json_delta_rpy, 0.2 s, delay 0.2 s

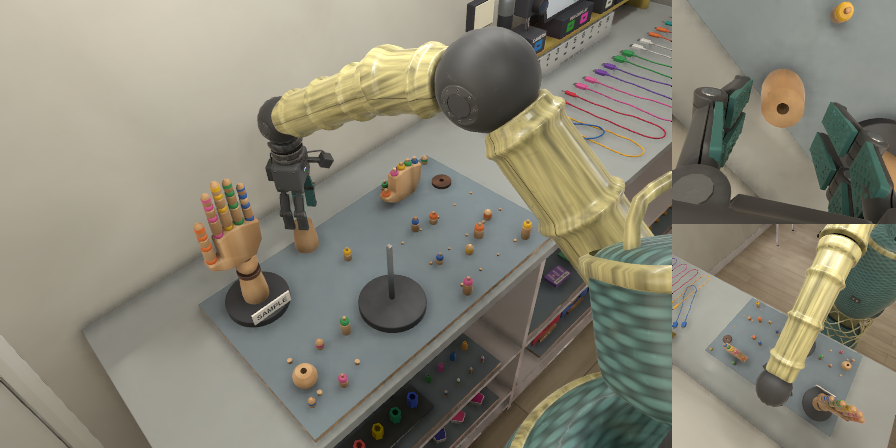R 833 -28 118, -1 0 -100, -72 69 0, 64. Camera 26 308 892, 64 -33 -69, -54 -83 -11

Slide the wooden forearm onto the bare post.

{"arm": {"position": {"x": 0.4, "y": 0.9, "z": -0.6}}}
